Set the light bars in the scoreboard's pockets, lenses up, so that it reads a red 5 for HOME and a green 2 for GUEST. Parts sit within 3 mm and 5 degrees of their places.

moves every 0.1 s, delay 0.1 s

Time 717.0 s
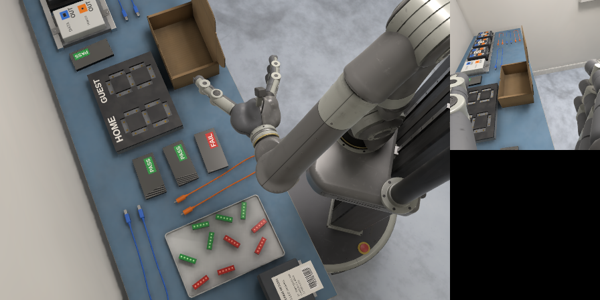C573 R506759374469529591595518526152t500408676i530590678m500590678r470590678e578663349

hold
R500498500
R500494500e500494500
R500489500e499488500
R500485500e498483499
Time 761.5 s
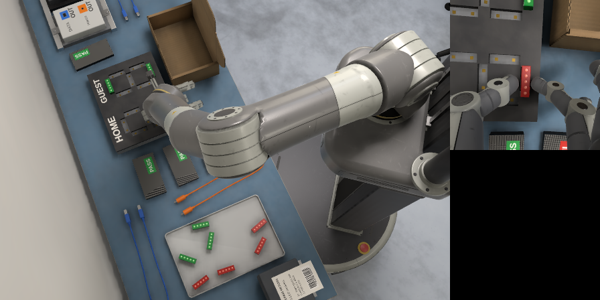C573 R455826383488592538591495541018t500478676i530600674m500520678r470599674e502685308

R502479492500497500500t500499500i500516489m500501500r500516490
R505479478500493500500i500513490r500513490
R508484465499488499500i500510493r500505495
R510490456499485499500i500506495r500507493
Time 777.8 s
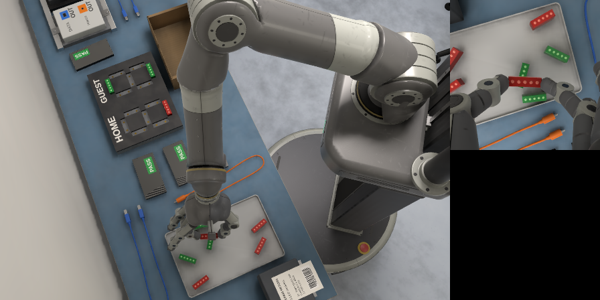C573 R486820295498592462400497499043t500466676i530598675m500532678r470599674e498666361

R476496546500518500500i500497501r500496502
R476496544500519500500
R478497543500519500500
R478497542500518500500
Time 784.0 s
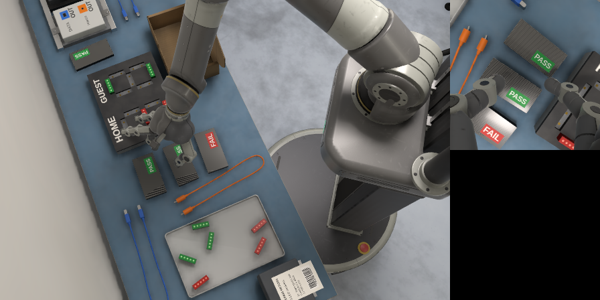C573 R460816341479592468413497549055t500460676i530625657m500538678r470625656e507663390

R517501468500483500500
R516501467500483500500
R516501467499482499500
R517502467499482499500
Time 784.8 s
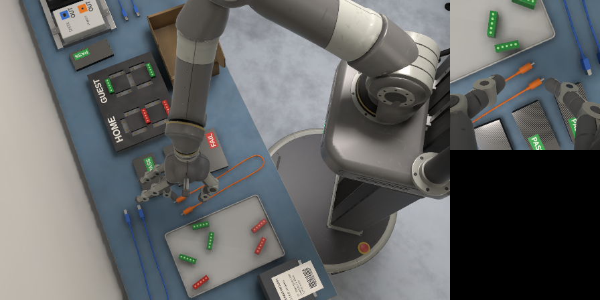C573 R476818311498592462400497497055t500460676i530625657m500538678r470625656e499666372

R515515469500486500500
R510519480500490499500
R505519491500494500500
R502512497
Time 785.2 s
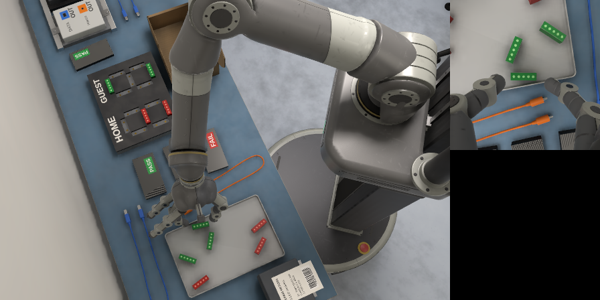C573 R482826300506592462402498478055t500460676i530625657m500538678r470625656e495673364

hold
R500499500500500500500
hold
R500500500
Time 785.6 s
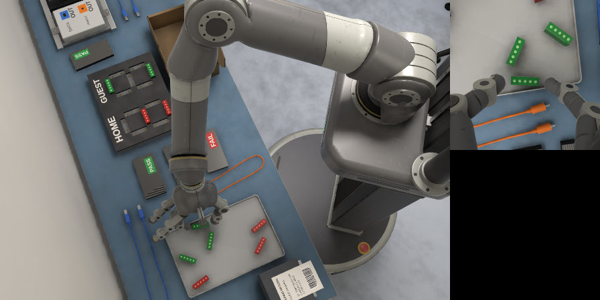C573 R482827299506592462403497477055t500460676i530625657m500538678r470625656e494674363

R500504500
R500508500
R500510500499500499500
R500511500
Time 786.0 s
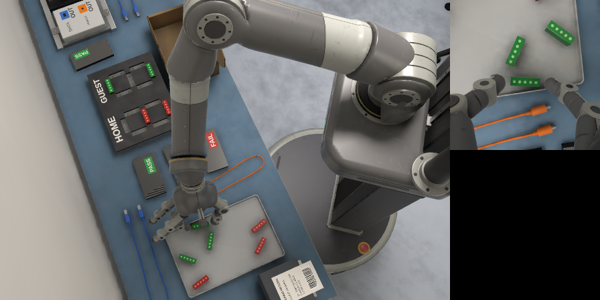C573 R482830299507592462403497477055t500460676i530625657m500538678r470625656e494675363

R499509500
R500508500
hold
hold
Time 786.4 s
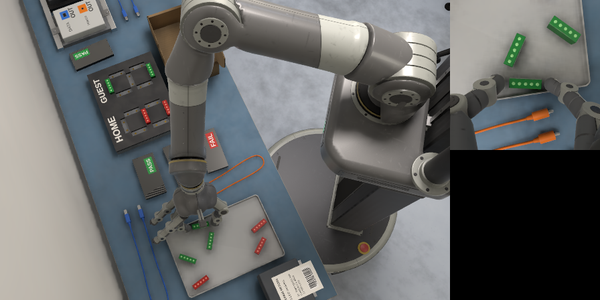C573 R482834299507592462403498477055t500460676i530625657m500538678r470625656e492680364

hold
hold
Rt500505500m500495500
R500500500
Rm500495500
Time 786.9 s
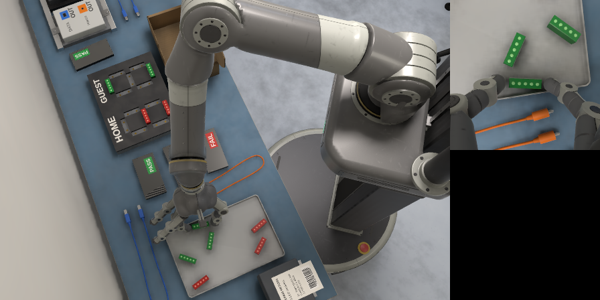C573 R482834299507592462403498477049t500463676i530625657m500535678r470625656e492680364

Rt500505500m500495500
Rt500505500m500495500
Rt500501500m500498500
Rt500502499i500498502m500494498r500497503
Rt500505499i500494505m500489497r500493506
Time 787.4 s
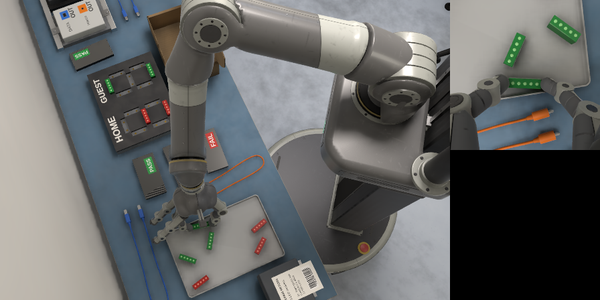C573 R482834299507592462403498477044t500465676i530625657m500532678r470625657e492680364

Rt500507498i500493506m500488496r500493506
Rt500508498i500493506m500489497r500492506
R500498500t500509498i500492506m500489497r500492506
R500494500i500492506r500492506
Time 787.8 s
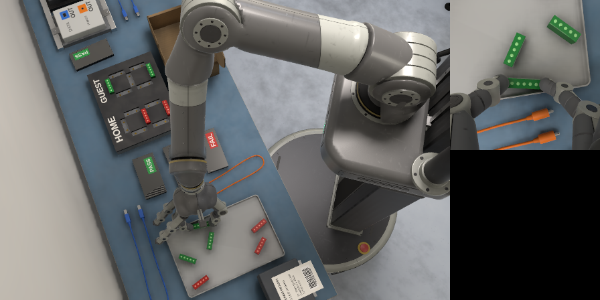C573 R482834299507592462403498477042t500465676i530618663m500531678r470616664e492680364

R500488501i500492506r500492505
R498481504500501500500i500492505r500492505
R494478513500504500500i500494504r500492505
R487479526500508500500i500497502r500492505
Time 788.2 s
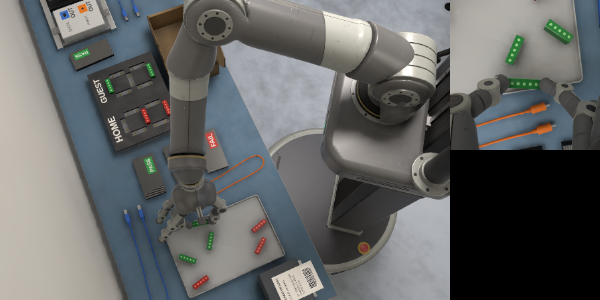C573 R480826302506592462402498480042t500465676i530606671m500531678r470605671e495673367

R483483536500511500500i500497502r500492504
R479488542500513500500i500498501r500495502
R478492545500514500500i500499500r500497501
R478495547500515500500r500496501
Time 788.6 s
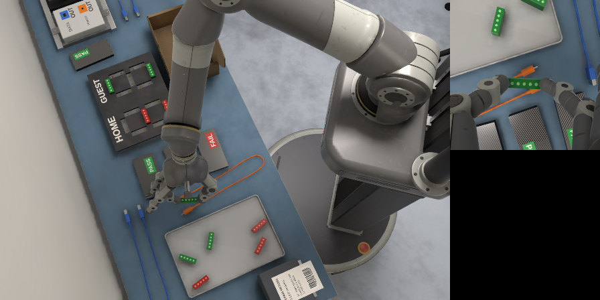C573 R471820319498592461400497499042t500465676i530604673m500531678r470598675e500668380

R478496547500517500500i500498501
R477496546500518500500i500496502m500489498r500498501
R477496545500517500500
R478497545500517500500
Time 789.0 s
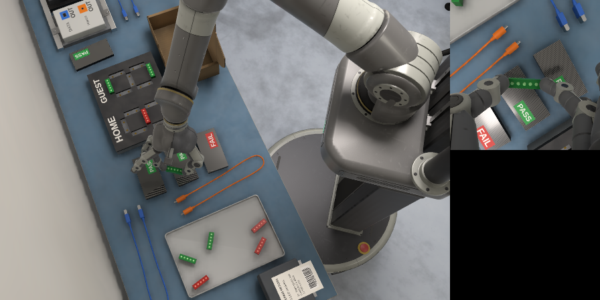C573 R462819338489592463402498522042t500466676i530601674m500531678r470595676e505667390

R478497545500518500500i500497501
R479497544500518500500
R479497543500518501500i500497501m500488497
R479497543500518501500i500496501
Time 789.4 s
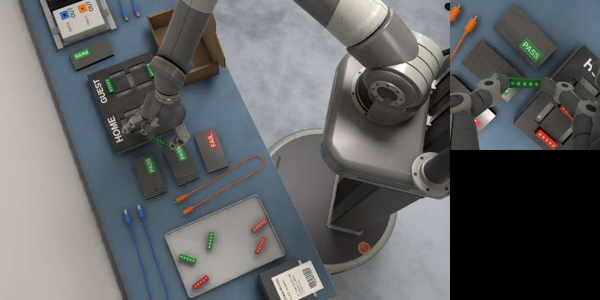C573 R451817360478592467414498551042t500466676i530597675m500531678r470595676e510667401

R478497544500518500500
R478497545501518500500
R477497545501517500500
R477497546500517500500e500502501
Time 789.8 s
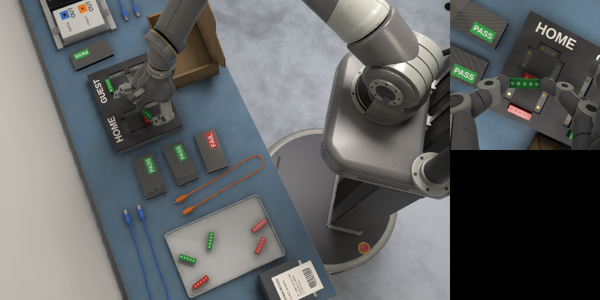C573 R442816377471592474429498570042t500466676i530594676m500531678r470595676e512667403

R477499547500516501500
R477500545501515501500
R479503543501514500500
R480508538501512500500
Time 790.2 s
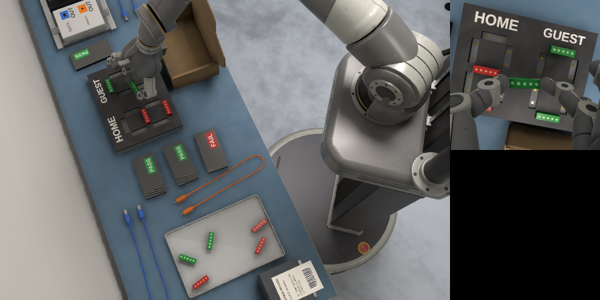C573 R430816400466592482450498586042t500466676i530594676m500531678r470595676e510671404

R485514529501509501500
R491518517501506501500
R497515508
R499506502500501500500
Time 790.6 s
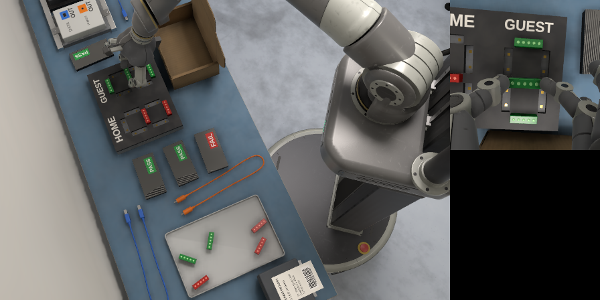C573 R426822409464592486458498591042t500466676i530594676m500531678r470595676e508678405

hold
hold
hold
R500503500
R501506501
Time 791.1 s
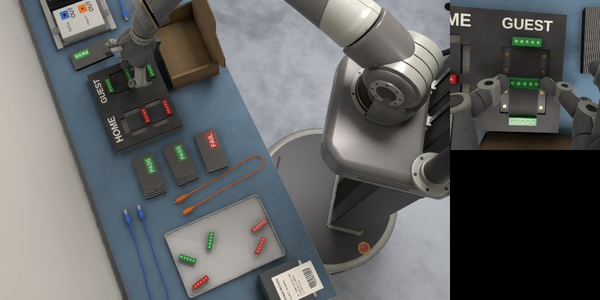C573 R426823409464592486459498591042t500466676i530594676m500531678r470595676e507679406

R501507501500501500500
R500507501
R500506500
R500505499
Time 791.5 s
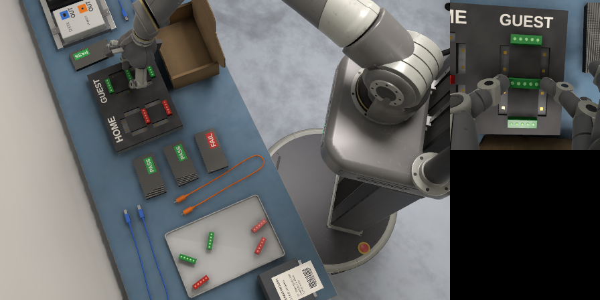C573 R426826410464592486459498591042t500466676i530594676m500531678r470595676e507681406

R500503499
hold
hold
Rt500506499m500491498
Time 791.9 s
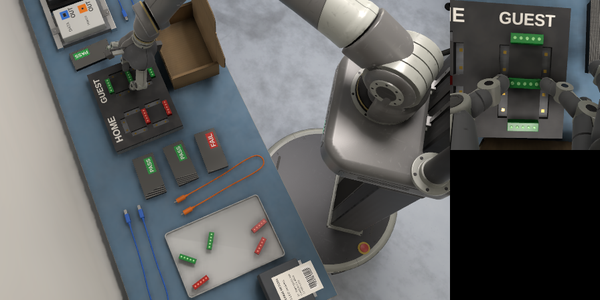C573 R426827409464592486459498591042t500466676i530594676m500531678r470595676e507683406

Rt500502499m500497499
Rt500499500m500501500
Rt500498500m500502500
Rt500497500m500503500
R501499500t500496500m500504500
R501496500t500496500i500514493m500505500r500515492
R500491500i500517491r500517491
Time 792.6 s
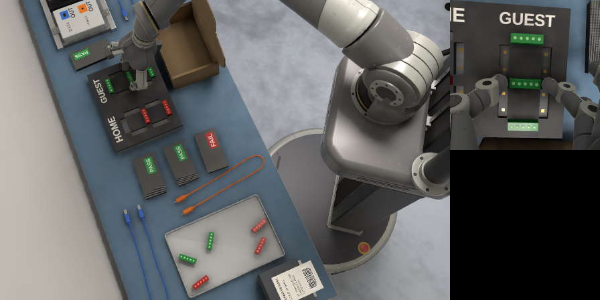C573 R426827409464592486459498591051t500462676i530594676m500536678r470595676e507682406

R501485497500499500500t500498500i500521488m500502500r500517490
R504480491500497500500i500514491r500516489
R508480478500494500500i500512491r500513490
R513485465500491500500i500508493r500509493
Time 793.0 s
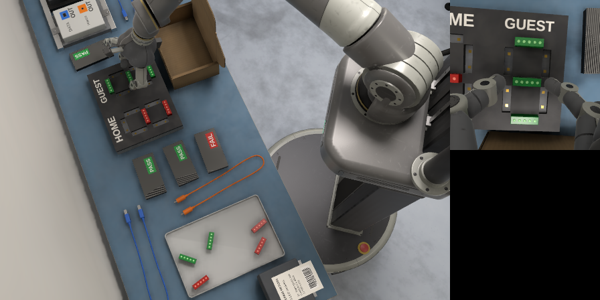C573 R427820406464592485456497590055t500460676i530617663m500538678r470618663e509674405

R516491456500488500500i500506495
R518495453500486500500r500503497
R518497452500484500500
R518499451499484499500
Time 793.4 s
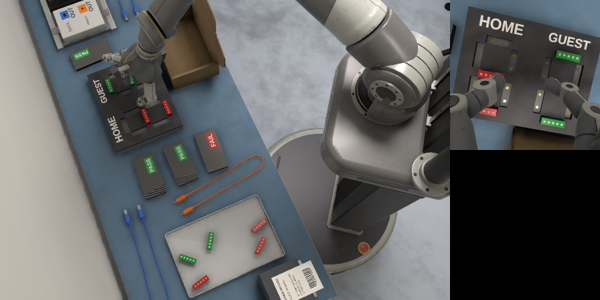C573 R435816387467592479440497580055t500460676i530625657m500538678r470624658e510668402

R518500451499483499500
R519501451499482500500
R518501451499482500500
R518501453499483500500
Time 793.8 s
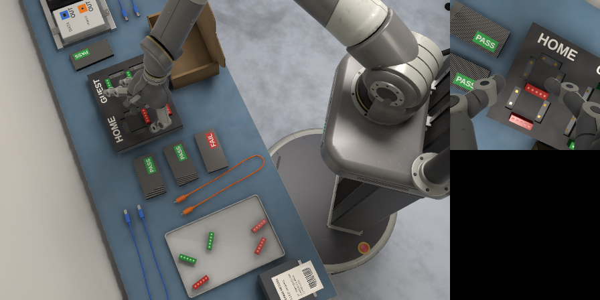C573 R442816367473592472423497564055t500460676i530625657m500538678r470625657e509667399

R517501453499482500500
R517501454500482500500
R517501455500482499500
R517501454499482499500
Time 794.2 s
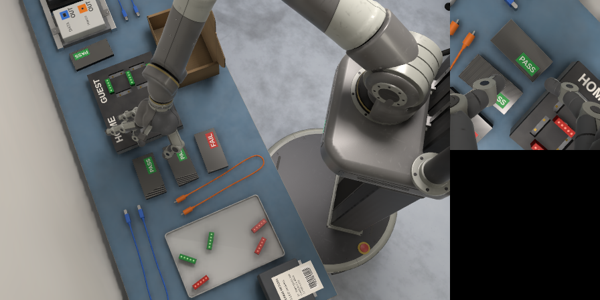C573 R451816344482592464407497537055t500460676i530625657m500538678r470625657e505666390

R516501455499482500500
R516501455499482500500
R517501454500482500500
R517501454500482500500
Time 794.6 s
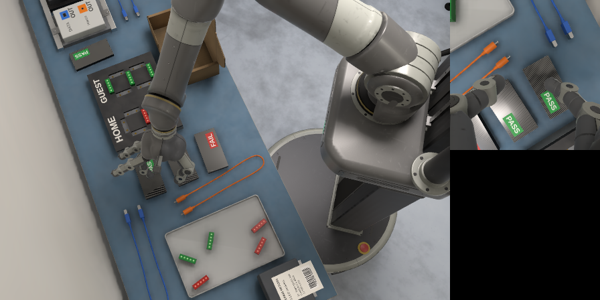C573 R459817324493591460401497510055t500460676i530625657m500538678r470625657e501667380

R517501453499482500500
R517501453499482500500
R517501452500482500500
R518501450500482500500
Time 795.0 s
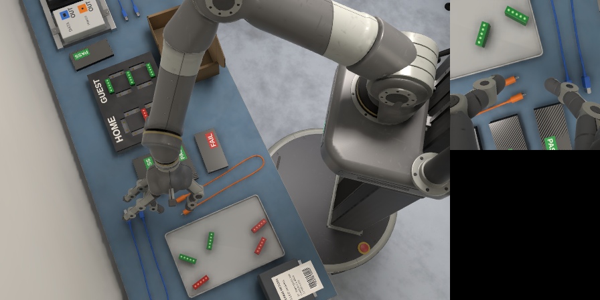C573 R467817303505591459402497482055t500460676i530625657m500538678r470625657e497669366

R518502450500483499500
R518503451500484499500
R518504451499485500500
R518506452499486500500
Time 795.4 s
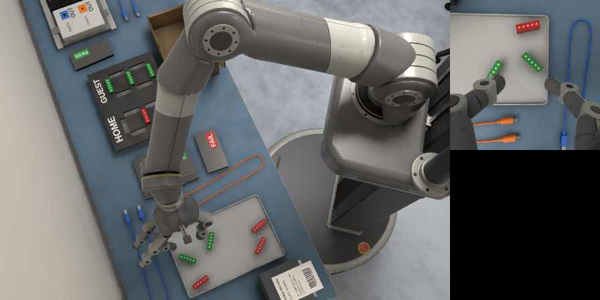C573 R475819280516591462410498457055t500460676i530625657m500538678r470625657e494673349

R516510456500488500500
R513513463500490500500
R509517475499493500500
R505518487499495500500
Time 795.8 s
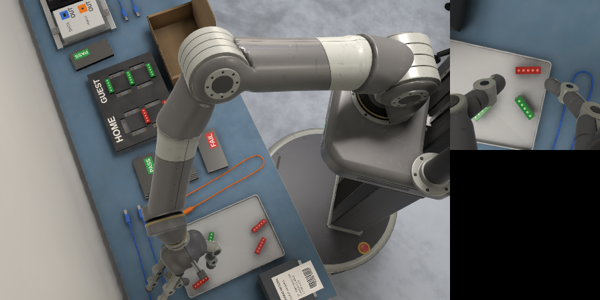C573 R482824262523591466419498442055t500460676i530625657m500538678r470625657e494681336

R502511496
hold
hold
hold
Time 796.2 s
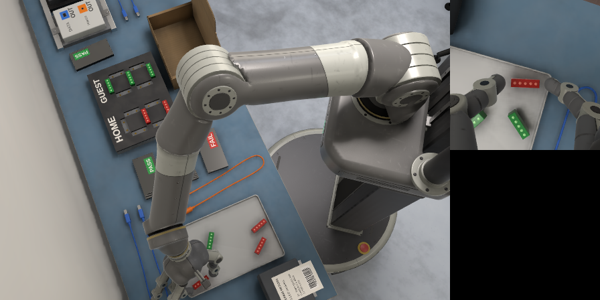C573 R483828260524591466421498439055t500460676i530625657m500538678r470625657e493684334

R500504500
R500508500
R500510500
R499510500500501501500
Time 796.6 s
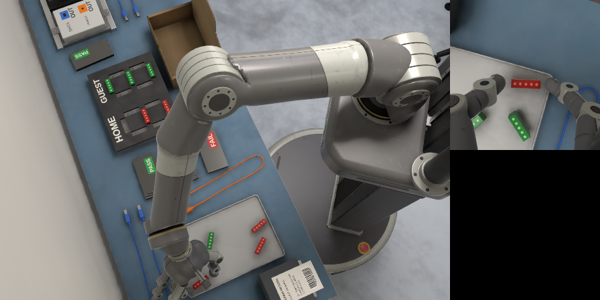C573 R483830260524591466421498439055t500460676i530625657m500538678r470625657e492686334

R500509500
R501507500
R500504501
hold
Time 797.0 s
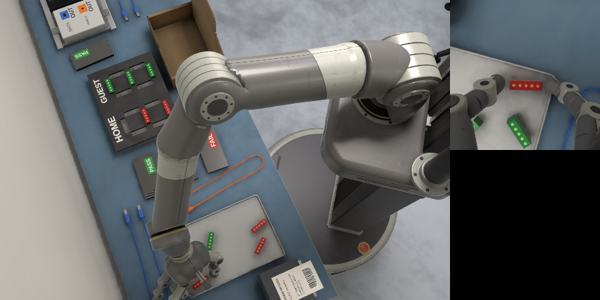C573 R483834260523591465420497440055t500460676i530625657m500538678r470625657e492689333

hold
hold
Rt500504500m500495500
Rt500505500
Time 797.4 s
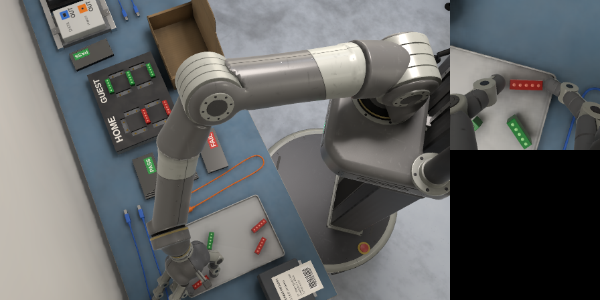C573 R483834260523591465420497440054t500460676i530625657m500538678r470625657e492689334

Rm500495500
Rt500505500m500495500
Rt500505500m500495500
Rt500501500m500498499
Rt500503499i500497502m500493498r500497502
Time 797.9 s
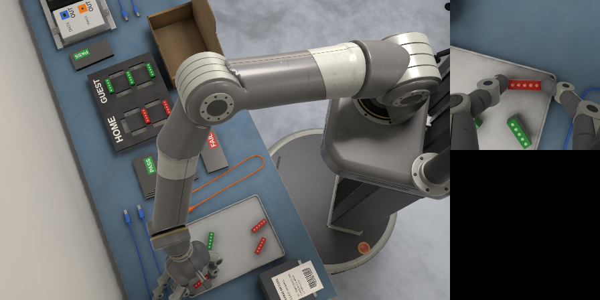C573 R483834260523591465420497440045t500465676i530625657m500533679r470625657e492689334

Rt500506499i500493506m500489497r500493506
R500499500t500507498i500493506m500488497r500493506
R500496500t500508498i500492506m500488497r500492506
R500491500i500492506m500488497r500492506
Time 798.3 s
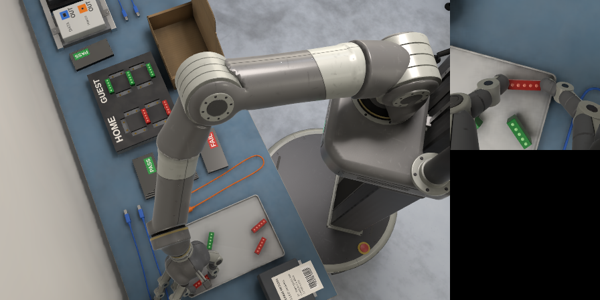C573 R483834260523591465420497440043t500465676i530619662m500532678r470619661e492689334

R499484503500501500500t500508498i500492506r500492505
R496479508500503500500i500492505r500492505
R490478519500507500500i500492505r500492505
R484480531500512500500i500492505r500492505
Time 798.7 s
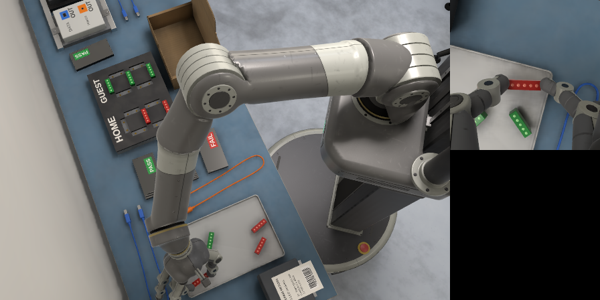C573 R482826263521591465418497443043t500466676i530608670m500532678r470608669e493680338

R480486540500515500500i500492505r500492505
R479491543500517500500r500491504
R479493542500518500500
R480495540500518499500i500499500r500495502
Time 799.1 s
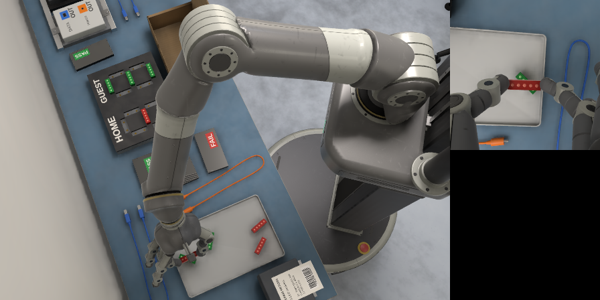C573 R473820280512591461407497464043t500466676i530600675m500532678r470598675e494673353

R481496539500518499500
R481497538500518500500
R482497536500517500500i500497501
R482497535500517500500
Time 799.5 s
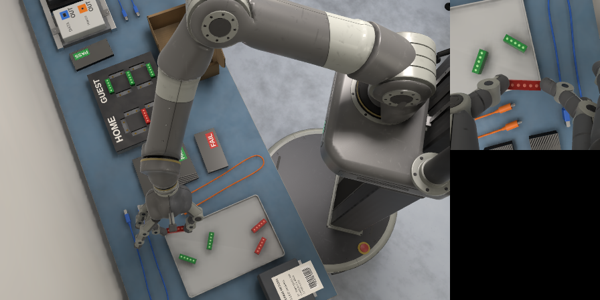C573 R464819297501591459400497492043t500466676i530599675m500532678r470595676e496670366

R483498535500518500500
R483498535500518500500
R483497534500518500500
R483497533500518500500
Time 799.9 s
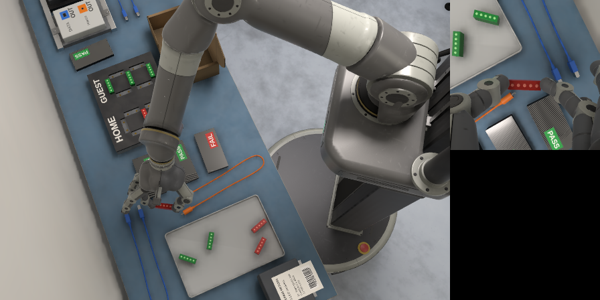C573 R455817313490591460402497519043t500466676i530596676m500532678r470595676e499669375

R483497533501518501500
R483497534501517501500
R483498534500517500500
R482498535500518500500
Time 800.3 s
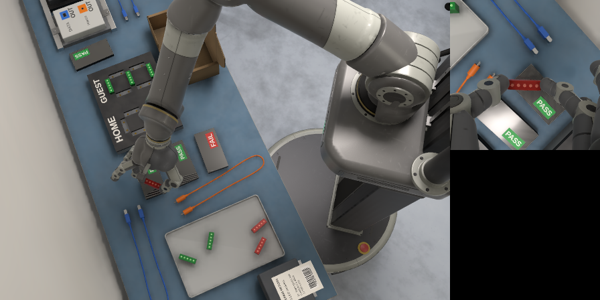C573 R447816328479591465411497545043t500466676i530596676m500532678r470595676e501667382

R481498536500518500500
R481497535500518500500
R481498537500518500500
R480498538500518501500
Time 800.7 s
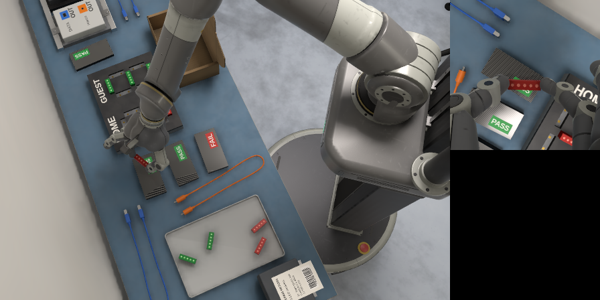C573 R440815342471591470424498565043t500466676i530596676m500532678r470595676e503666385

R479499540500518501500
R477501543501518500500
R479506539501516500500
R482511533500513500500
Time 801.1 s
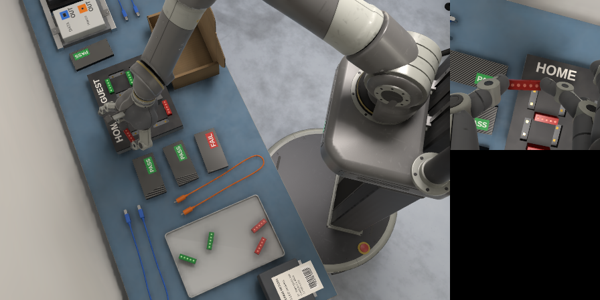C573 R429815362464591481448497585043t500466676i530596676m500532678r470595676e503668387

R488516523500509500500
R494517513501506501500
R498511504501503501500
hold
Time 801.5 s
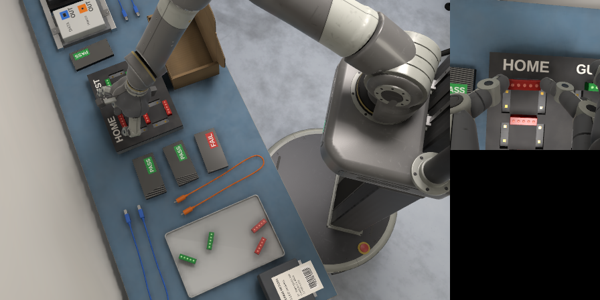C573 R424822371461591486459497591043t500466676i530596676m500532678r470595676e500674388

hold
R501500500
Ri500506497r500505498
Rr500506497
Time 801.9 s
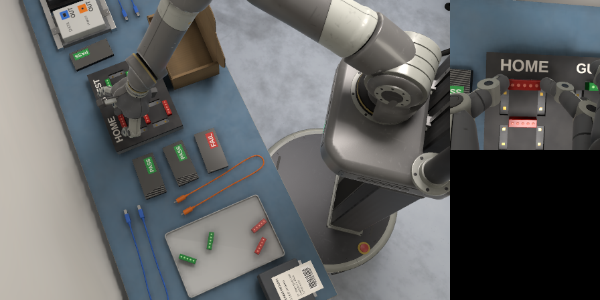C573 R424822371461591486460497591043t500466676i530596676m500532678r470595676e500674389

Ri500506497r500506497
Ri500506497r500506497
Ri500506497r500506497
Ri500505497r500506497
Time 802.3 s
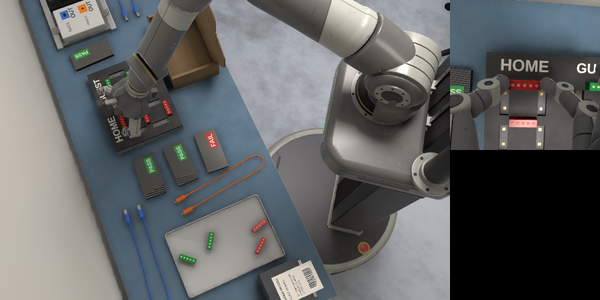C573 R424822371461591486460497591043t500466676i530603672m500532678r470601673e500674389

Ri500505497r500505497
Ri500505497r500505497
hold
hold
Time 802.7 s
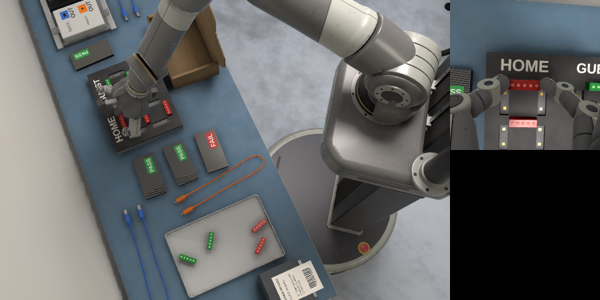C573 R424822371461591486460497591043t500466676i530610669m500532678r470608669e500674389

R500503500500500499500i500510492r500511492
R500506501
R500507500500500499500i500510492r500510492
R500508500i500508493r500509493
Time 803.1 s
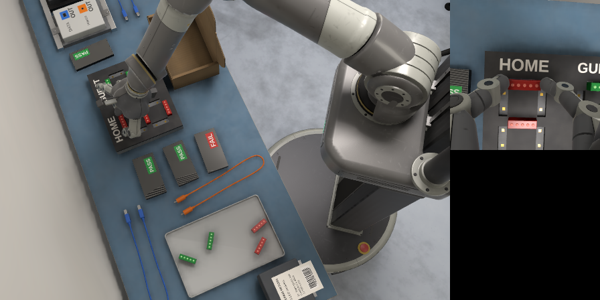C573 R424825371462591486460497591043t500466676i530620660m500532678r470620661e500676388

R500507499
R500506500
hold
hold
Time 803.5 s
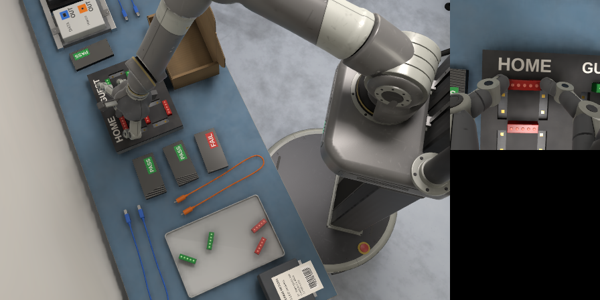C573 R424827371462592486460497591043t500466676i530626656m500532678r470626656e499678388

hold
hold
Rt500504499m500494499
Rt500501500m500499500
Rt500498500m500501500
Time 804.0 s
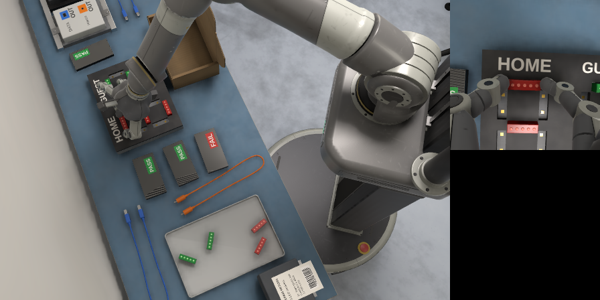C573 R424827371462592486460497591044t500465676i530626656m500532678r470626656e499678388

Rt500497500m500502500
Rt500496500m500503500
Rt500495500m500505500
Rt500497500i500499501r500499501
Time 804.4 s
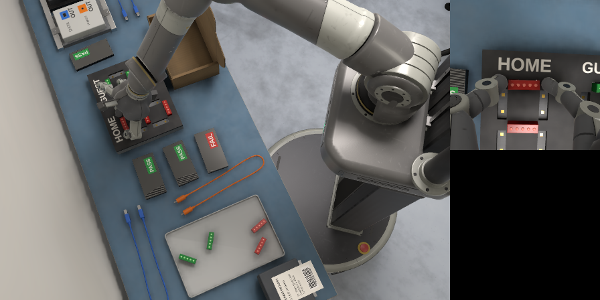C573 R424827371462592486460497591051t500461676i530626656m500536678r470626656e499678388

Rt500498500
hold
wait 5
R500498500
R500495500
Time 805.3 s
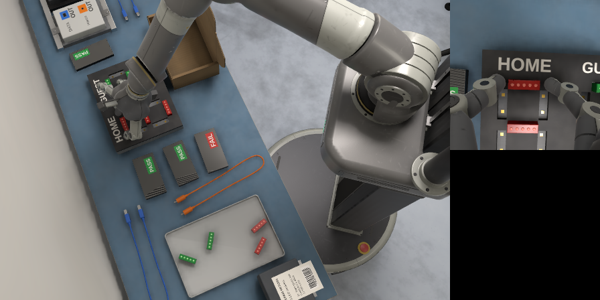C573 R424827371462592486460497591055t500460676i530625656m500538678r470625657e499678388

R501491499
R502486498
R504485496
R506488494
